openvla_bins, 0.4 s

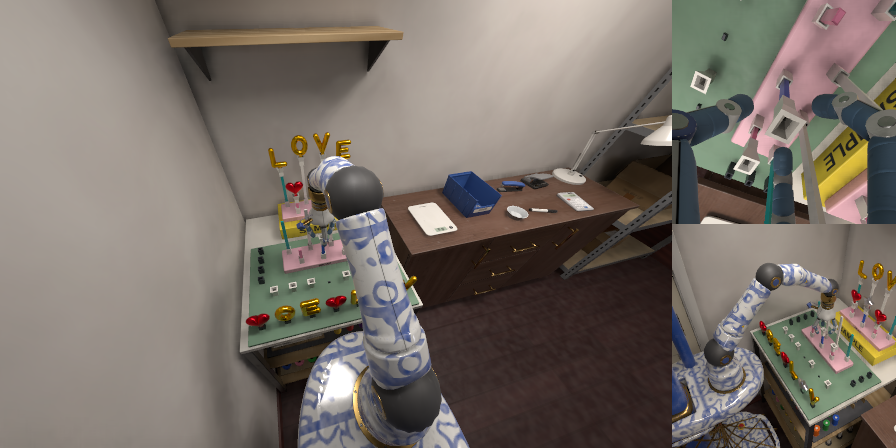R -52 46 853, -1 72 70, -25 -68 69, 54, tips 0 -36 147, 30 16 146, -30 16 146. Base. Head -14 45. Camera 814, 0 -71 -71

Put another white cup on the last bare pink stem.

113 142 93 128 129 129 99 128 128 128 128 128 128 128 129 128 128 128 128 128 128
